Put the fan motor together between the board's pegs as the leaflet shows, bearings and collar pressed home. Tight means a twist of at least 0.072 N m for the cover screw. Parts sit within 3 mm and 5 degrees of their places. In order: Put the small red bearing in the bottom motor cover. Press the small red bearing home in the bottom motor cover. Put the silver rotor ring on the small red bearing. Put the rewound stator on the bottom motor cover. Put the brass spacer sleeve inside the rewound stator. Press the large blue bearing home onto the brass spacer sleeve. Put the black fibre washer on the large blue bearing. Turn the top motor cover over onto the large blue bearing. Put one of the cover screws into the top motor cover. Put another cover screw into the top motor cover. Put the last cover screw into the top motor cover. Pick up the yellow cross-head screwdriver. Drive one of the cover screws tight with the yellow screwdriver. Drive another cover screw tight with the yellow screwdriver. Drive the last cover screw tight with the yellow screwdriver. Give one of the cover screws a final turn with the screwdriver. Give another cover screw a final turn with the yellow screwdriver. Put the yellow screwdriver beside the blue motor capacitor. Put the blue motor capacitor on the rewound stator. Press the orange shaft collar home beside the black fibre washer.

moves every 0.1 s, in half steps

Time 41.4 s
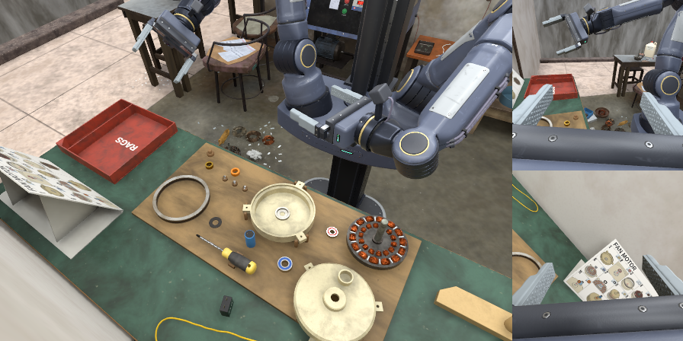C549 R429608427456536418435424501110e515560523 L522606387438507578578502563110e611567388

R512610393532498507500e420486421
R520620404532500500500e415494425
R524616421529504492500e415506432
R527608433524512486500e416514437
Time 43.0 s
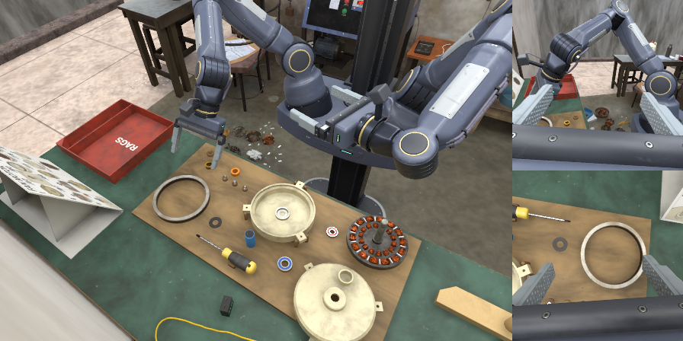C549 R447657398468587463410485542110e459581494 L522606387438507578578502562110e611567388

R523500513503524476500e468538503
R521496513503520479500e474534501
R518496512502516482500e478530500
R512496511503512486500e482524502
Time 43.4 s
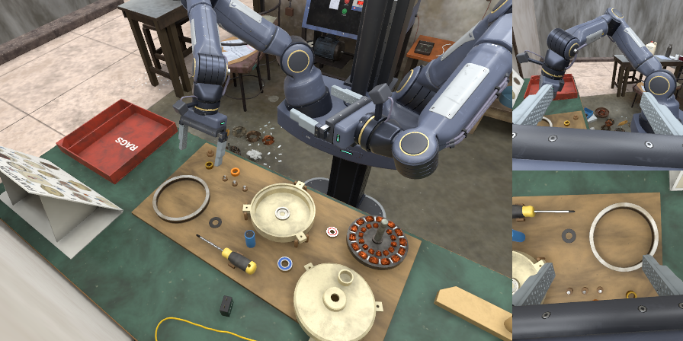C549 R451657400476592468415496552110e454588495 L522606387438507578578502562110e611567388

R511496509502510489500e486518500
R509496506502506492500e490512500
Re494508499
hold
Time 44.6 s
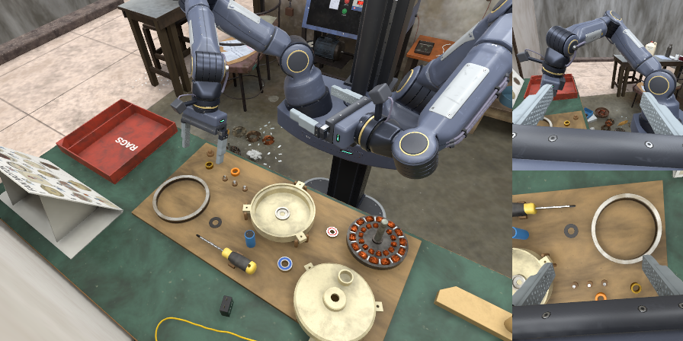C549 R452656401480593470417500556110e452591495 L522606387438507578578502562110e611567388

hold
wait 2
L498500501500498500500
L491500497498494501500
L483500492498490501500
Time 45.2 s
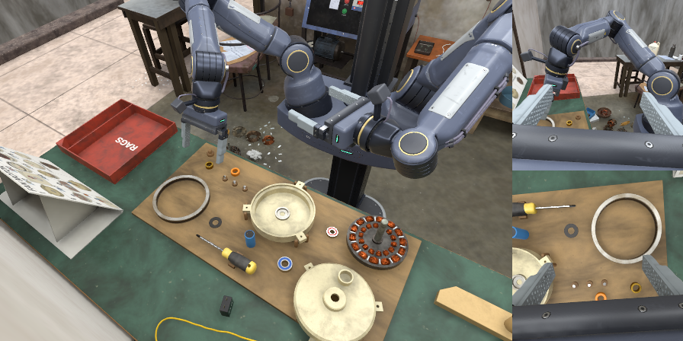C549 R452656401480593470417500556110e452590495 L520606386435507576576502565110e611567388

L475500488499486503500e502506492
L469502483499482503500e503508491
L461504475499478503500e503508491
L455504470498474501500e503506491
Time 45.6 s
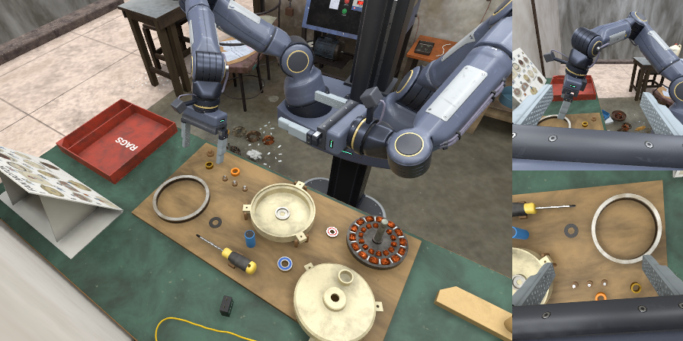C549 R452656401480593470417500556110e452591495 L513607382426506567567504574110e612568387

L451504463498468501500e505506489
L451504456500464500500e507508488
L448506448502460499500e507510488
L451508442502458496500e507510488
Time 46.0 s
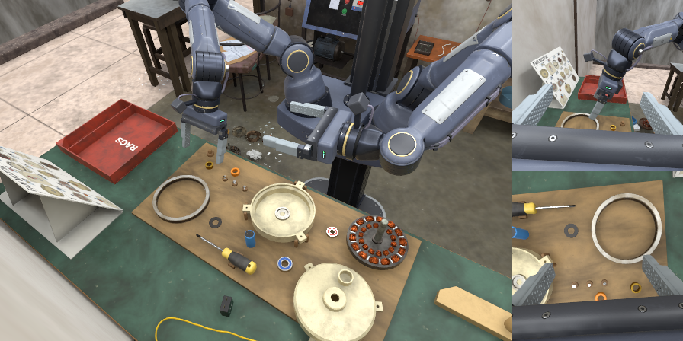C549 R452656401480593470417500556110e452591495 L502608372411507545546503589110e613570385

L454512437504456495500e508510487
L461516432504454492500e510512486
L468520428505452489500e511512485
L479524427505450487500e513512487
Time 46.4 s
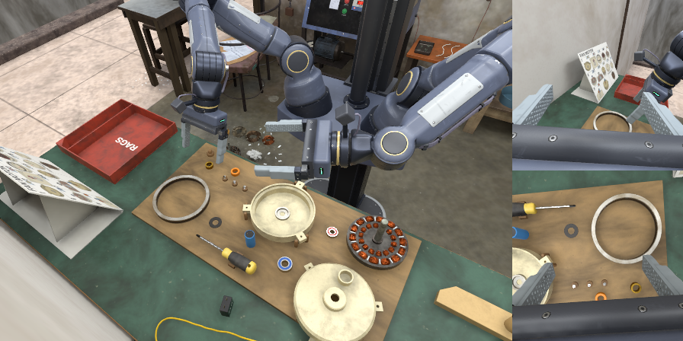C549 R452656401480593470417500556110e452591495 L494611360402511519519499598110e615572382

L489530427509450484500e513514487
R501500502 L499536428511450480500e514516485
L511540434513454477500e514514485
L524548440514454474500e514514485
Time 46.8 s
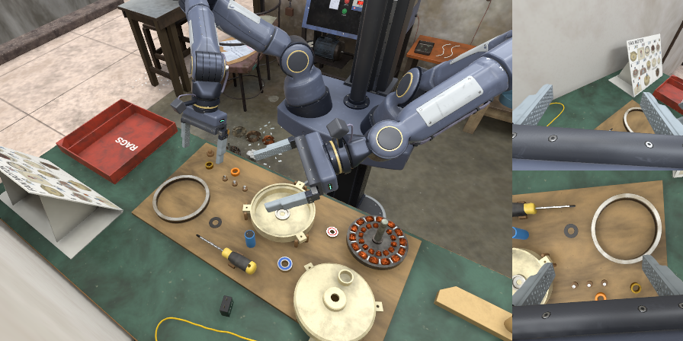C549 R452656401480593470417500556110e452591495 L493619345404524487484491598110e617575379

L536552449515456473500e515516487
L547558458517458469500e517518486
L556560464517462469500e517518486
L566562469518464466500e518520483
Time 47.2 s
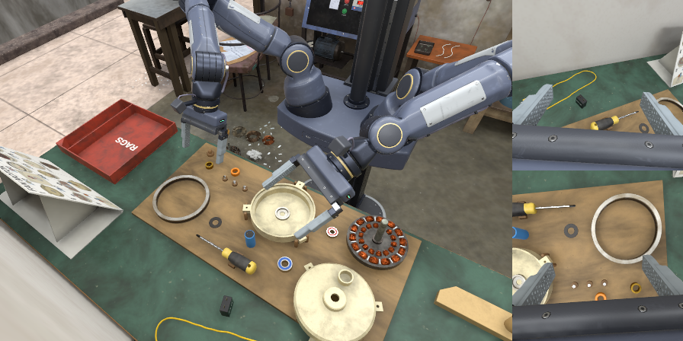C549 R452656401480593470417500556110e452591495 L503632334421548462451487586110e621578376

L577564474520464465500e521524481
L582562483520468465500e522526483
L585558490521472467500e521526485
L583550501521478467500e520524486
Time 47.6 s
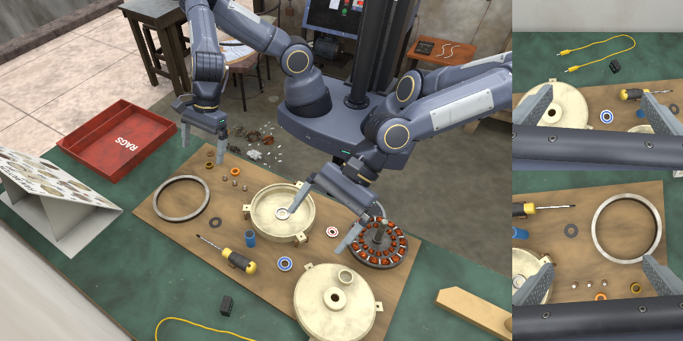C549 R452656401480593470417500556110e452591495 L518643331442569456432489573110e626583373

L583544509521480467500e520522486
L578538512520482469500e520522486
L574532513521486474500e519522489
L568526514519488478500e519522492
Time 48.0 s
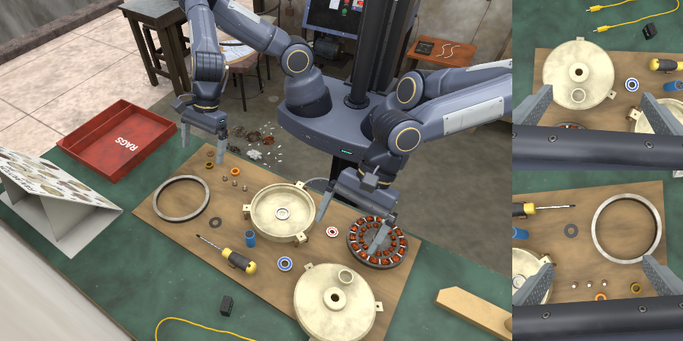C549 R452656401480593470417500556110e452591495 L536652333466586463421495562110e631587371

L559520513515490480500e516520492
L552516513512492482500e514516493
L540512512510494486500e510512493
L530508511509496492500e507510495
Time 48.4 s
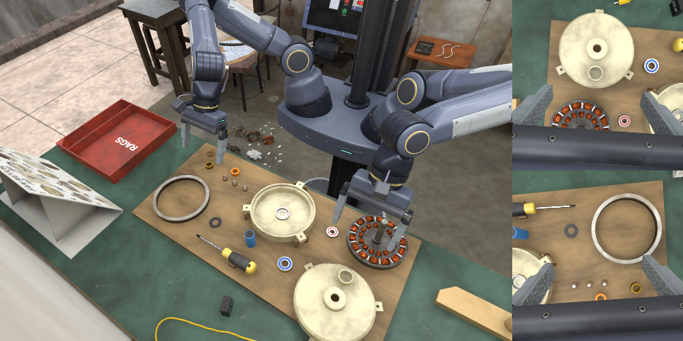C549 R452656401480593470417500556110e452590495 L545656335478592469418500557110e634590370

L519504506505498494500e503508498
L509500503
hold
L501498502500500500500
hold
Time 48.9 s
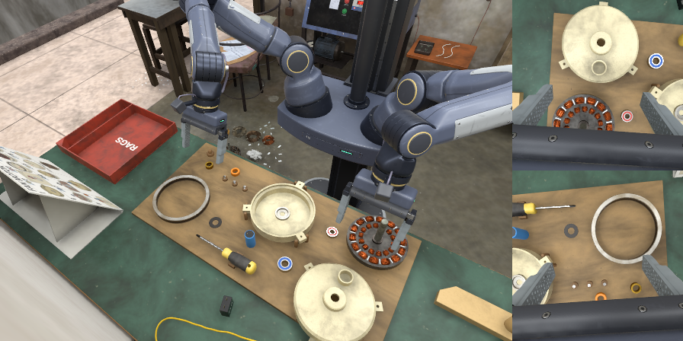C549 R452656401480593470417500556110e452591495 L547656336480593470418500557110e635591370

hold
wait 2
L502496503
hold
hold
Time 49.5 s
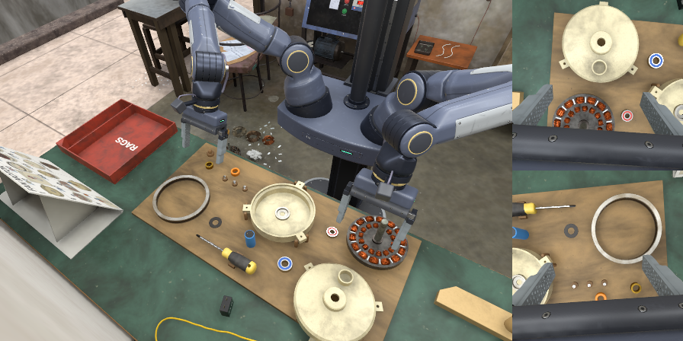C549 R452656401480593470417500556110e452591495 L547656336480593470418500557110e635591370

hold
L492514524505514494460
L485528549511532485460
L478542571516550477460
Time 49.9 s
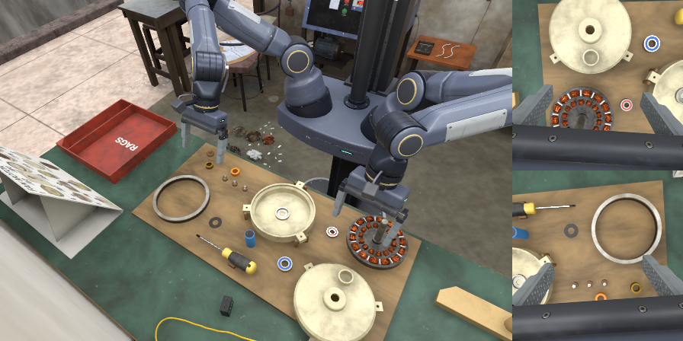C549 R452656401480593470417500556110e452591495 L546659341482595476424502565110e633593368

L476548579519558475500
L476550579522562473460
L481548571520560472467e436548456
L482556563515546480500
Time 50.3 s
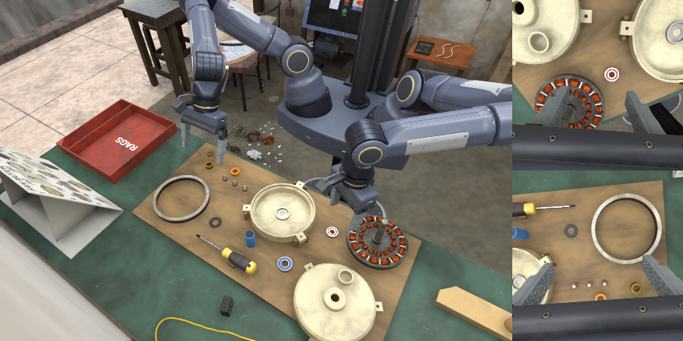C549 R452656401480593470417500556110e452591495 L540671358497600497463502593069e622600360

L484566552509526489500
L491574533504512495500
L497566514
L501554504
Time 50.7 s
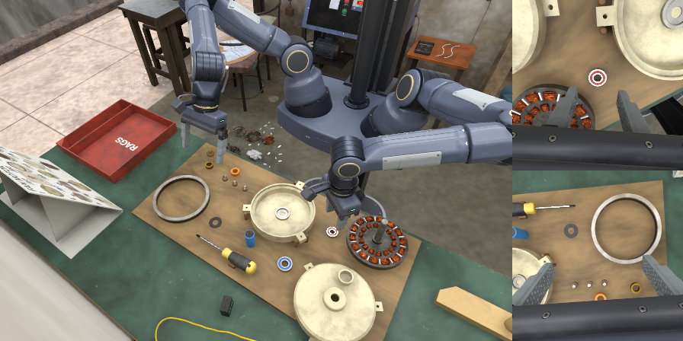C549 R452656401480593470417500556110e452591495 L538684363500600500471500596049e614608355

L501538502
L503518501500500500500
L503506501
hold
hold
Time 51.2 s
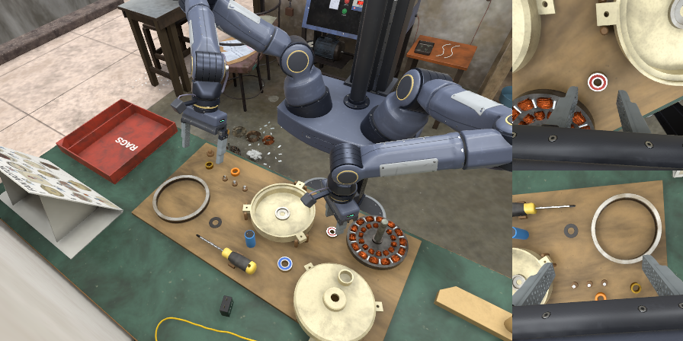C549 R452656401480593470417500556110e452591496 L539689363500600500471500596049e614610354

L501514502e498518494
L501530502
L501540502
L501538502
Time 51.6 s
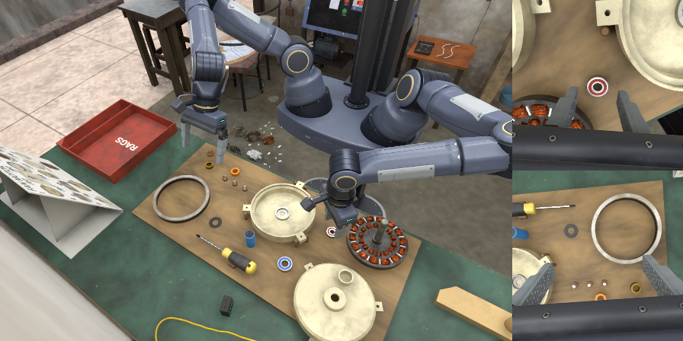C549 R452656401480593470417500556110e452591495 L538694363500600500471500596049e613614353

L501534502
L501528502
L501516502
hold
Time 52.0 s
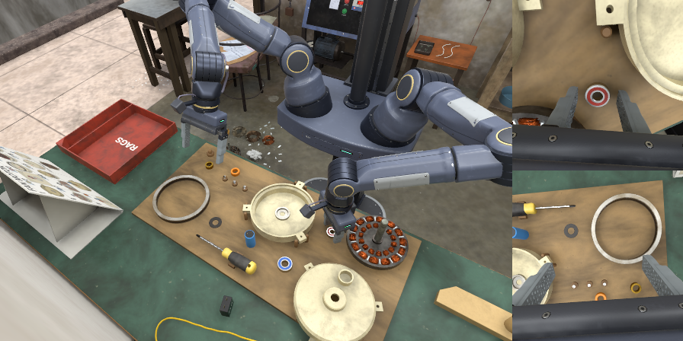C549 R452656401480593470417500556110e452591495 L538700363500600500471500596049e612617352

hold
L501498502501500502460
L501498502501500502460
L503498501500500500460
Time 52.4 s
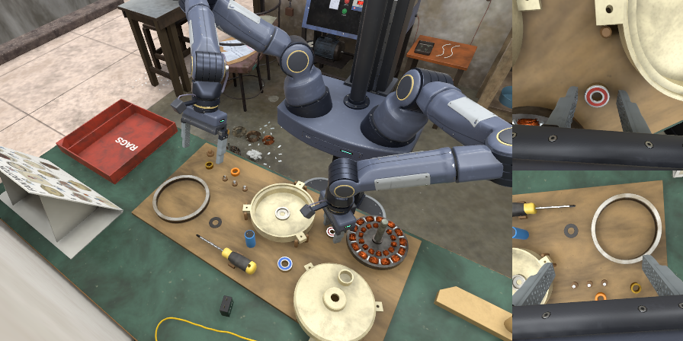C549 R452656401480593470417500556110e452591495 L538700363500600501471499596049e612617352

hold
hold
L500500500498500501463
hold
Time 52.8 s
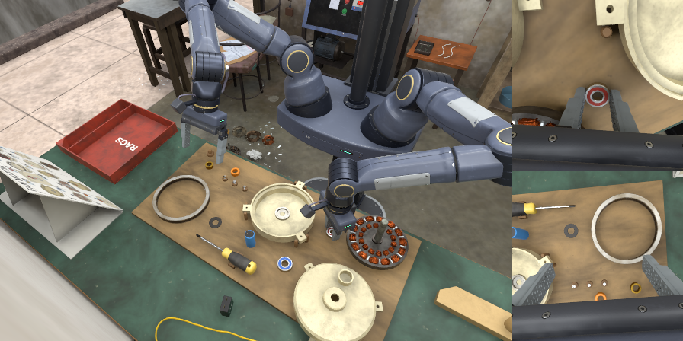C549 R452656401480593470417500556110e452591495 L538700363500600500471500596030e612617352

hold
hold
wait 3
L501476502
L498454504
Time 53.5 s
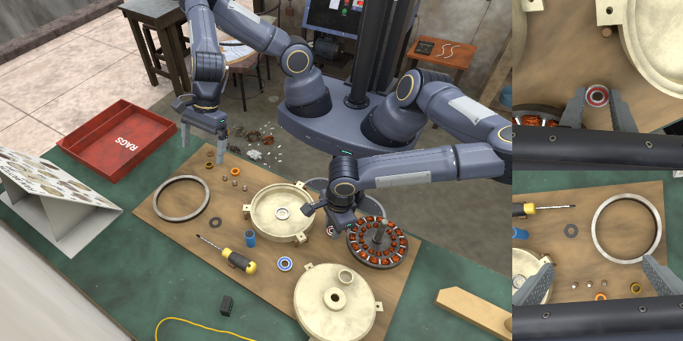C549 R452656401480593470417500556110e452591495 L538697363499600500471500596030e613616353

L483436511e490474507
L463438520
L438458533
L420482542
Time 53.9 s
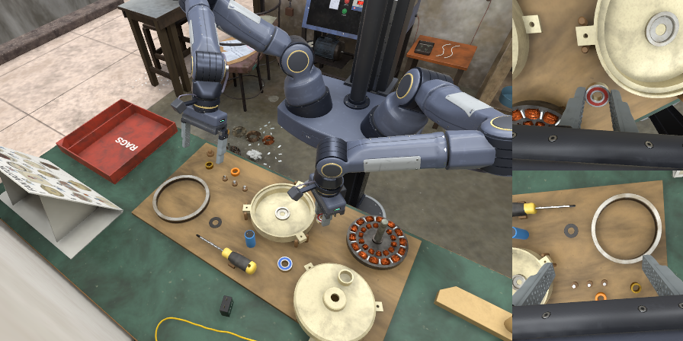C549 R452656401480593470417500556110e452591495 L529687368500600500471500596030e607611354

L412496548
L412498548e402518506
L420502542500500500500
L433506536
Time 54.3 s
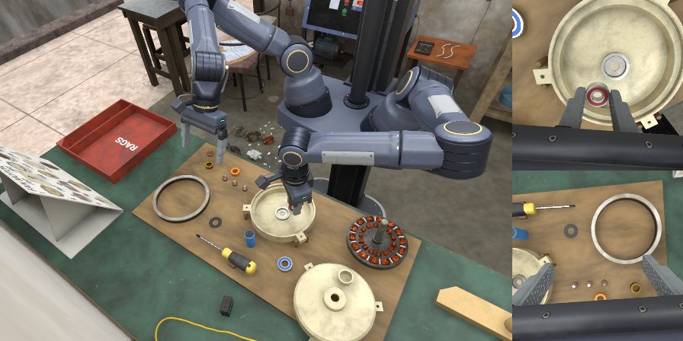C549 R452656401480593470417500556110e452590495 L511688377501600500471500596030e587614355

L450518527
L471528517
L487532509
L495526503
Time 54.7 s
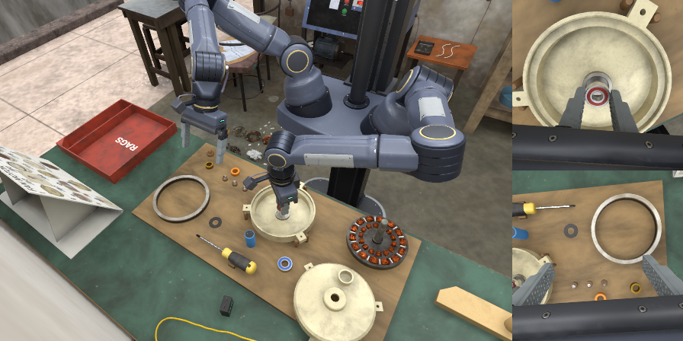C549 R452656401480593470417500556110e452590495 L505693380500600500471500596030e578617357

L500514500
L503506501
hold
hold
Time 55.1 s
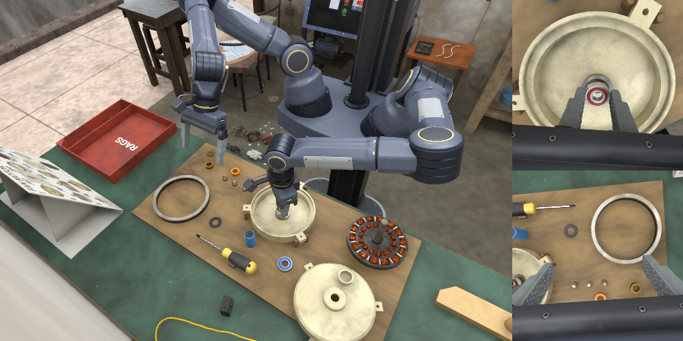C549 R452656401480593470417500556110e452590496 L505695380500600500471500596030e578619356

L503504501
L504512502
L504516502
L503514501
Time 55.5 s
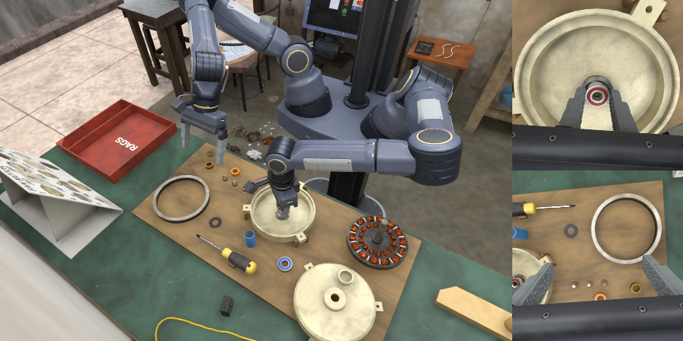C549 R452656401480593470417500556110e452590496 L505697380500600500471500596030e577620356

L503508501
hold
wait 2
L503498501500500500510
L503498501500500500506
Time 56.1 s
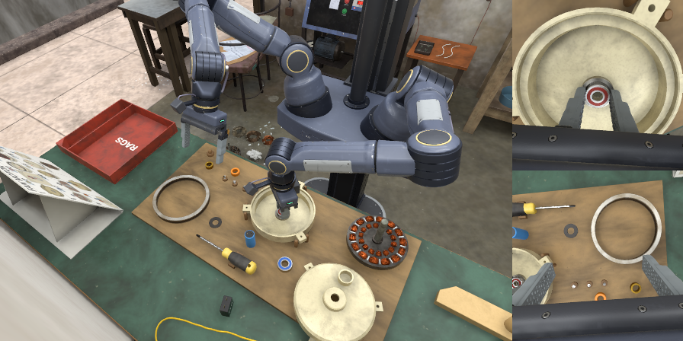C549 R452656401480593470417500556110e452590496 L505698380500600500471500596030e577620356

hold
hold
L503494501
L503486501
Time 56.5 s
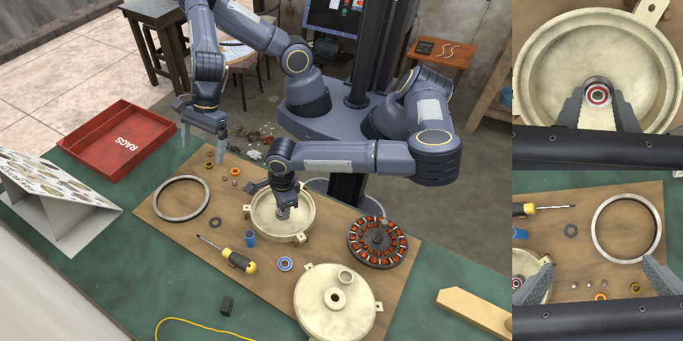C549 R452656401480593470417500556110e452590496 L505698380500600500471500596036e577620356

L501484502
L501490502
hold
hold
L503498501501500502481
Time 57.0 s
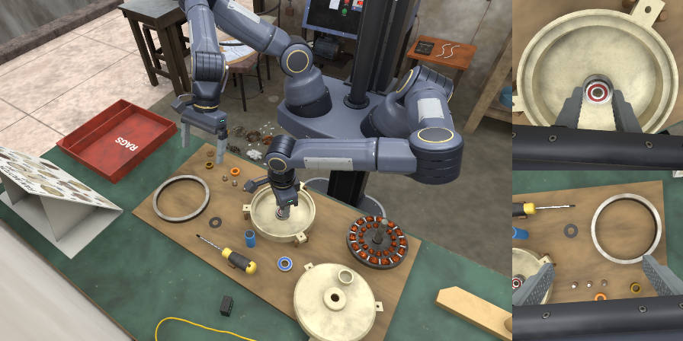C549 R452656401480593470417500556110e452590495 L505696380500600500471500596036e578619356

hold
hold
hold
hold
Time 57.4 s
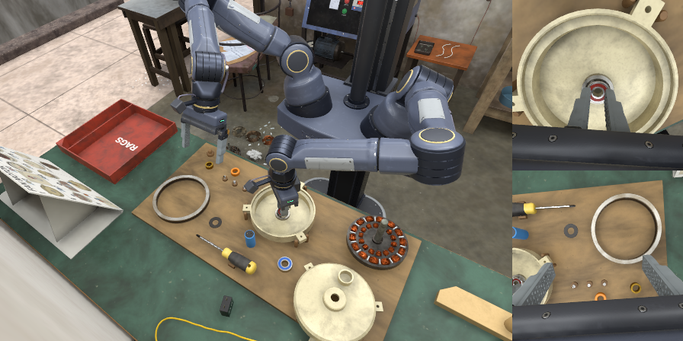C549 R452656401480593470417500556110e452590496 L505696380500600500471500596017e578619356

hold
L501500502
L501508502
L503516501e496518498
L503520501
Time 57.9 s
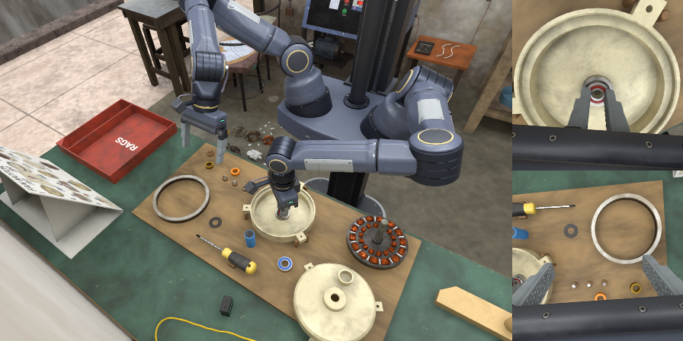C549 R452656401480593470417500556110e452591496 L505697380500600500471500596017e578620356

L503518501
L502520499
hold
L503518501
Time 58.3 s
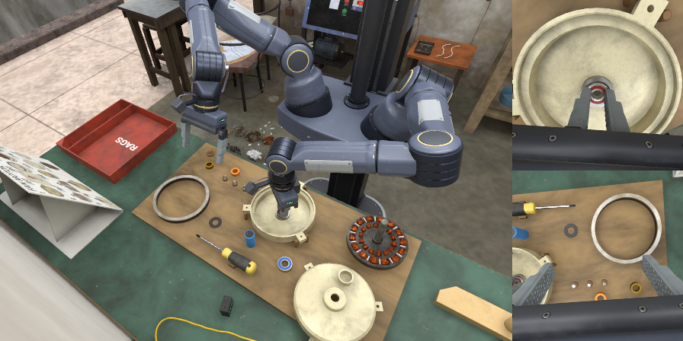C549 R452656401480593470417500556110e452591495 L505698380500600500471500596017e578621356

hold
R498500501502500499460 L503514501
R479508505505500497460 L503494501
R456520510510500493460 L503464501
R431530516515502490460 L504424499
